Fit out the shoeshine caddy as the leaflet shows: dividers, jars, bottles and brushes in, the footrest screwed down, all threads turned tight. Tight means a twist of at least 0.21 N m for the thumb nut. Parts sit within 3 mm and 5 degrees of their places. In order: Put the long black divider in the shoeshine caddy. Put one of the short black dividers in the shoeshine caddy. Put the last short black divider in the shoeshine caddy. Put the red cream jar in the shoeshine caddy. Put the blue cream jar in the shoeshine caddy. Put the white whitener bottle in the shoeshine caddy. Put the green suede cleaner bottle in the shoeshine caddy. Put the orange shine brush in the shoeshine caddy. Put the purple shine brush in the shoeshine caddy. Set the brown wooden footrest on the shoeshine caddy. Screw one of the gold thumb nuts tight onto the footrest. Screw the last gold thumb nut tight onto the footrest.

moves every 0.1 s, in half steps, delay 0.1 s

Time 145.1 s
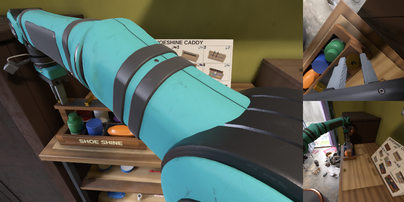C534 R422574362500600500436500577027

R501496498500608500500
R501496498500594500500
R501496498500582500500
R500496498500556500500
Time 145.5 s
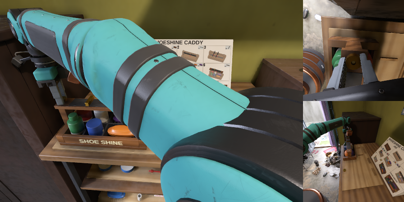C534 R422574362500600500490500599027

hold
R502496498
hold
hold
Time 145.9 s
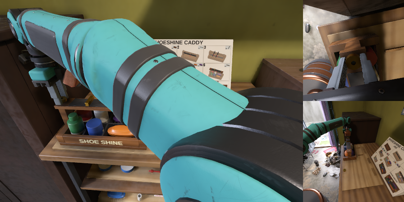C534 R422574362500600500507500600027

hold
R502496498502504500514
hold
hold
hold
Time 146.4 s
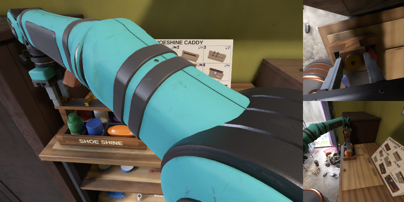C534 R422574363500600500508500600041

R504486496
R508468495
R532452493500492500500
R569448490500482500500
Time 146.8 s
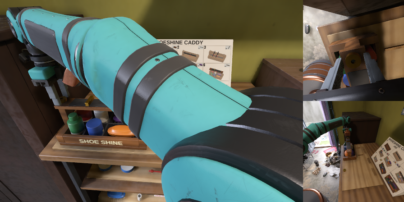C534 R423571362500600500508500600041

R605456484500458500508
R629468474500428500500
R636482467500400500500
R637492464500384500500
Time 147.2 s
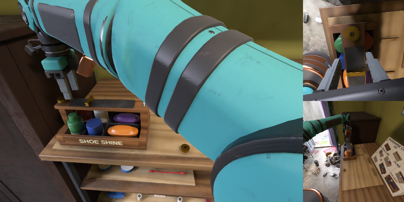C534 R439565360500600500481500598049

R637494463500378500500
R637494462500374500500
R637494461501374498500
R637496462501374499500
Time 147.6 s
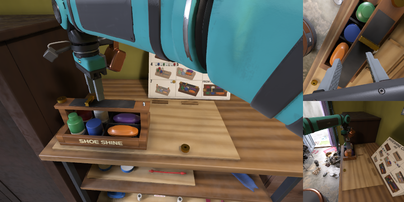C534 R461565354499600500423500564049

R636496462502374499500
R637496462500374500500
R637494461500372500500
R636494463500372498500
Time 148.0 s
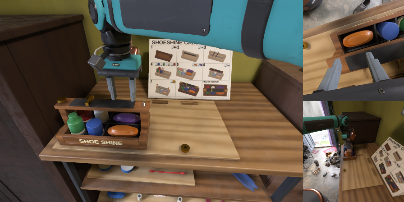C534 R481565349500600500400500507049

R637494463502374498500
R637496462501374498500
R636496462500374500500
R635498462500374500500
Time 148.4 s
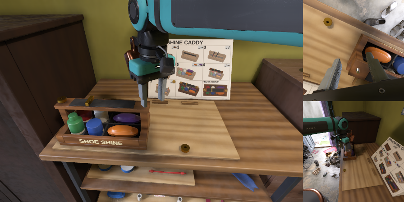C534 R506564343500600500426500433049

R620516466500388500500
R596546473502412499500
R564576482501442497500
R534598488499468498500
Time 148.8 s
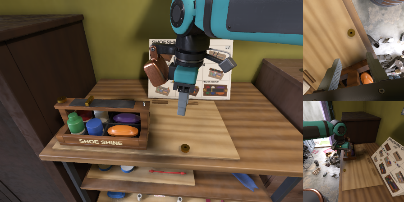C534 R524569338499600500477500403049

R515610495
R504616497
R502610498
R501596496
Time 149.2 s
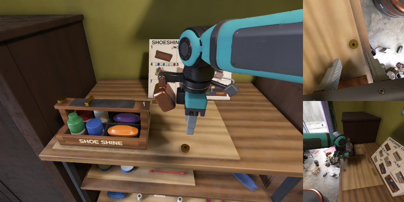C534 R527587337500600500487500401049

R501568496
R501538496
hold
R500502498
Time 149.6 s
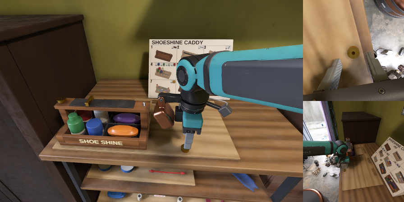C534 R527598337500600500486500401049

hold
hold
hold
R502520498500492500500
R502540498502486500500
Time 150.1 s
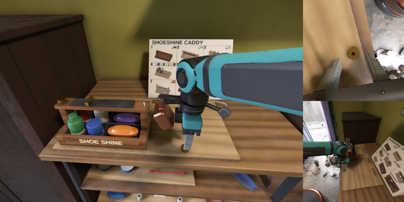C534 R527598337500600500487500401049

R502556498
R500552498500492500500
R500534498
hold
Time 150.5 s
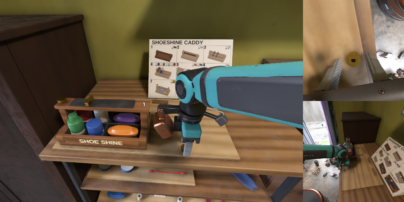C534 R527608337500600500493500400049

R502504498
R502498498502500500460
R502498498502500500460
R500498498502500500460
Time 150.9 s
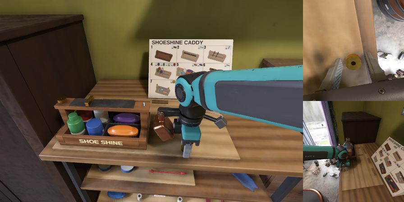C534 R527608337500600500493500400028

R500498498500500500472
hold
hold
R502472498
R502444498
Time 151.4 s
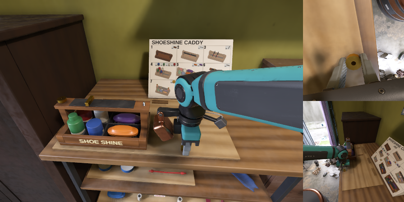C534 R527608337500600500493500400028

R500406498
R498380498500496500500
R490362503500482500500
R479360509500464500500
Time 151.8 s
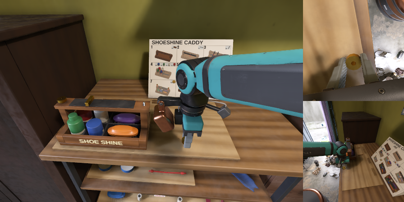C534 R527594337500600500494500400028

R461380520500436500500
R446408529500410500500
R436438535498392500500
R429458538498386500500
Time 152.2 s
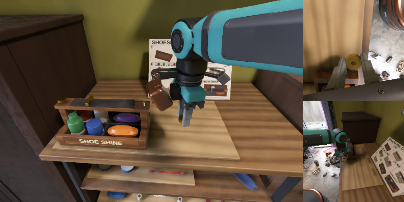C534 R520575341500600500531500405028

R427468539500384500500
R429472538500384500500
R429472538500382500500
R430474538500382500500
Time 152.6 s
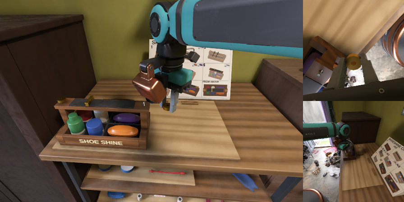C534 R510570347500600500578500437028

R431474536500386500500
R434476534500392500500
R446480528500412500500
R459484521500432500500
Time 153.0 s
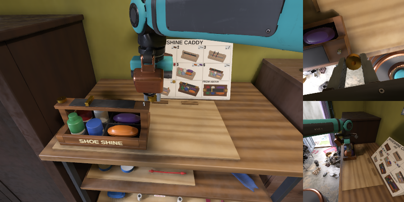C534 R497566354501600500600499504028

R477490512500460502500
hold
hold
R501496498502498501500
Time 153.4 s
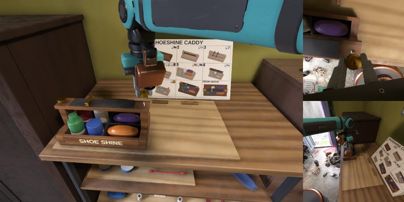C534 R493565356500600500596500527028

hold
hold
hold
R501514496
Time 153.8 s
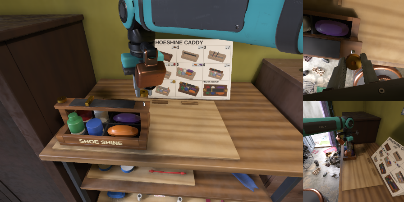C534 R493565356500600500596500528028

R501528496
R501536496
R501530498
R501524498
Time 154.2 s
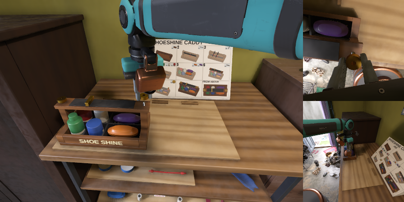C534 R493570356500600500596500528028

R501518498500508500500
R501512498500544500500
R501504496500588500500
R501500496500620500500
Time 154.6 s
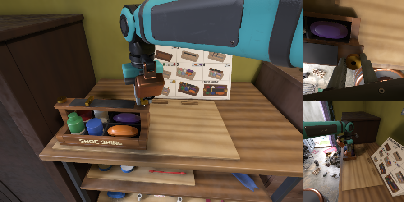C534 R493573356500600500599500516027

R500498496500636500500
R500498496500640500500
R501498496500642500500
R501498497500642500500
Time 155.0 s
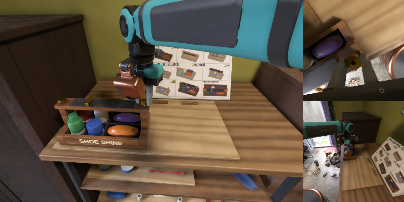C534 R493573356500600500588500452027

R500498497501644502500
R500498497502644501500
R499498497502644501500
R501498498500642500500
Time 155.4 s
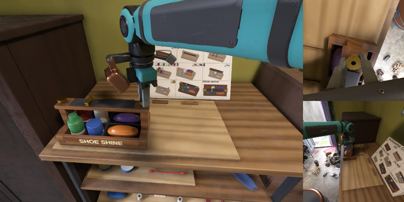C534 R493573356500600500516500401027

R500498498502642500500
R500498498502642500500
R499498498502644499500
R499498498502644499500
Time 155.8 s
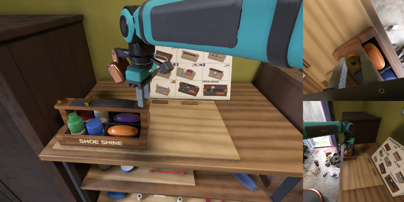C534 R493573356500600500440500420027

R500498500501644501500
R500498500502642501500
R501498498502642501500
R500498498502642500500
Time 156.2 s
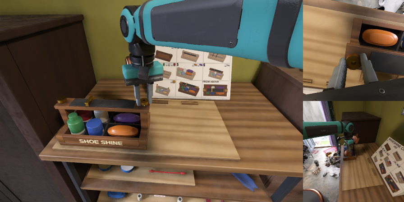C534 R493573356500600500401500489027

R500498498502644500500
R502498500500644500500
R502498499500644500500
R502498499502642499500
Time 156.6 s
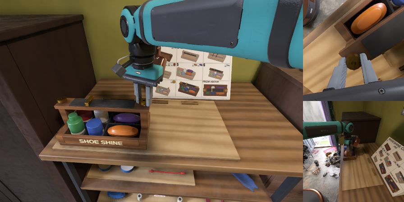C534 R493573356500600500417500556027

R501498499501642499500
R501498498500642500500
R501498498500644500500
R502498498500644500500
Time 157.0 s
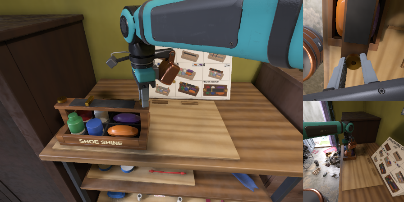C534 R493573356500600500493500600027

R502498498500644500500
R501498498500622500500
R501498497500580500500
hold
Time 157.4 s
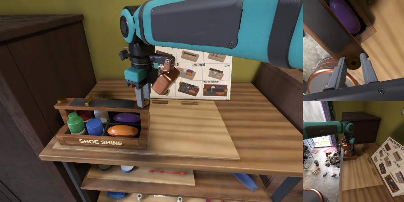C534 R493573356500600500564500577027

hold
hold
hold
R503498497500500500515
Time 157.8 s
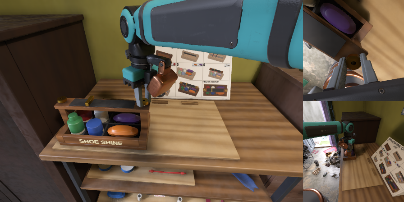C534 R493573356500600500571500570027

R503498497500500500514
hold
hold
R500496497500496500500
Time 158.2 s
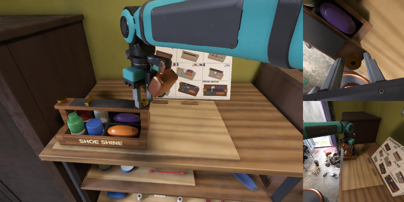C534 R493573356500600500571500570041

R500496497500460500500
R500496497500416500500
R500496497500380500500
R500498497500364500500
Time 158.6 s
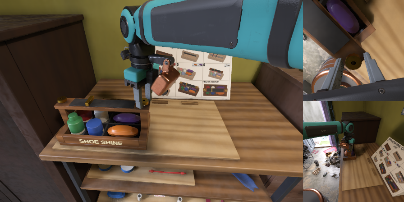C534 R493573356500600500542500591041

R501498497500360500500
R501498498502358500500
R502496498502358500500
R500496498502358500500
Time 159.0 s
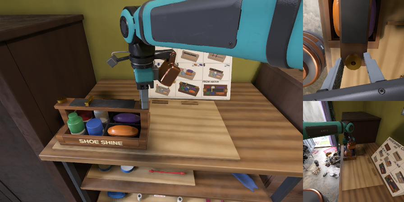C534 R493573356500600500464500593041

R501496498500358500500
R501496498500358500500
R500496497500356500500
R501496497500356500500
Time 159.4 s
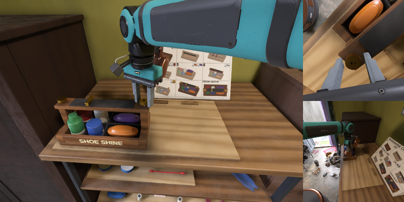C534 R493573356500600500408500538041

R501498497500358500500
R502498498500358500500
R502498498500358500500
R501496496500358500500
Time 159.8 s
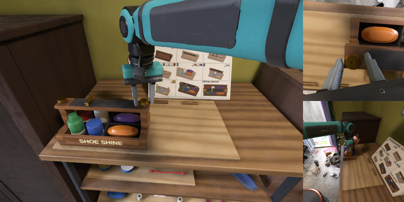C534 R493573356501600500408500460041

R502496496500358500500
R502496497500358500500
R501496499500356500500
R502498499500356500500
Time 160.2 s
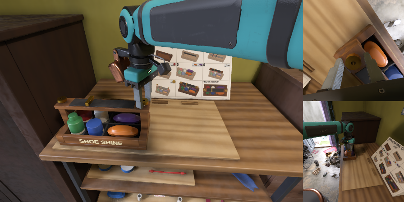C534 R493573356501600500466500406041

R501498497498358501500
R502498498498358500500
R500496498500358500500
R501496498500358500500
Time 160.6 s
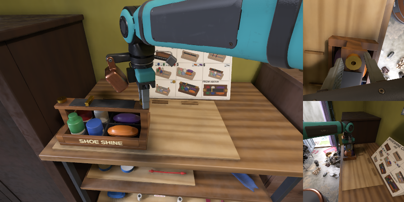C534 R493573356500600500545500411041

R501496498500358500500
R501496498500358500500
R500498497500372500500
R501498497500398500500
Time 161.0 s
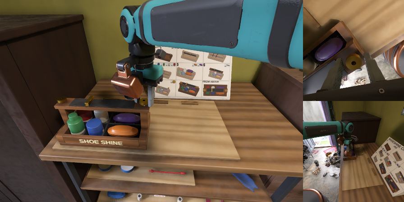C534 R493573356500600500595500469041

R501498496500432500460
R502496498500464498500
hold
hold
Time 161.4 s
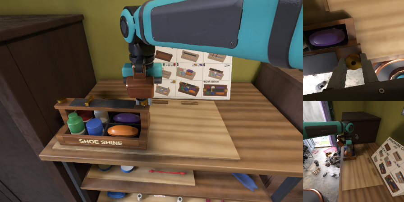C534 R493573356500600500600500498027

R500496498500522500500
R500496498500566500500
R500496498500606500500
R502496498500630500500
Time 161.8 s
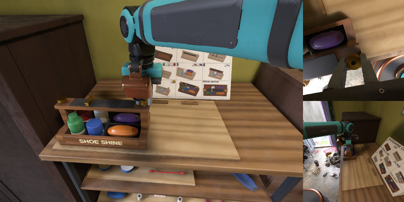C534 R493573356500600500596500471027

R501496498500640500500
R501496497500642500500
R500496497500642500500
R500496497500642500500
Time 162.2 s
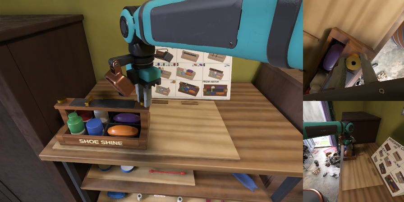C534 R493573356500600500546500411027

R501496498500642500500
R501496498502642501500
R500496498502642500500
R500496498502642500500
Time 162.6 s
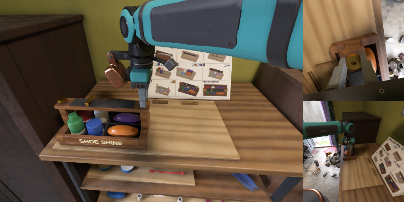C534 R493573356500600500468500405027

R501496497500642500500
R501496497501642502500
R501496499501642501500
R501496498500642500500
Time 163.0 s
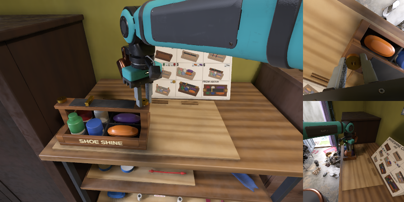C534 R493573356500600500410500457027

R501496498500642500500
R500496498502642500500
R500496498502642500500
R500496498502642500500
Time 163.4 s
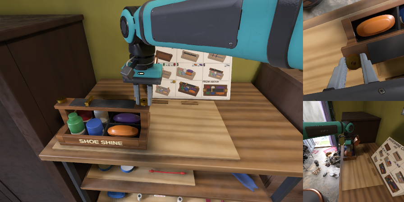C534 R493573356500600500407500535027

R501496497500642500500
R501496497500642500500
R501496499500642500500
R501496498500642500500
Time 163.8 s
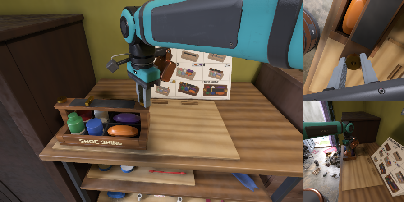C534 R493574356500600500461500592027

R501496498500642500500
R500496498500642500500
R502496498500642500500
R502496498500630500500
